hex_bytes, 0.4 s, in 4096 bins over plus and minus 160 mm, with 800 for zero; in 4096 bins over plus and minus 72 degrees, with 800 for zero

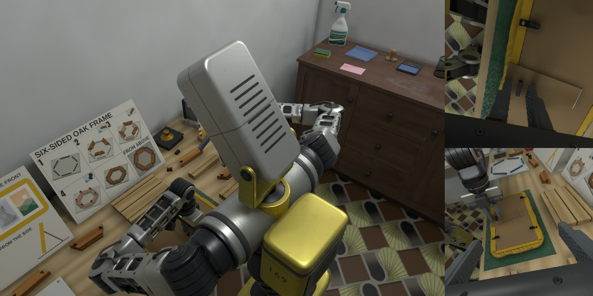R -61 830 871, -62 47 -63, -71 0 71, 110. L -142 971 653, 1 100 -1, -76 1 65, 22. Base. Camera 1014, -2 67 74, 100 3 0

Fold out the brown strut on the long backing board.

80080080080080080000080080A83F800800800CCC800800800
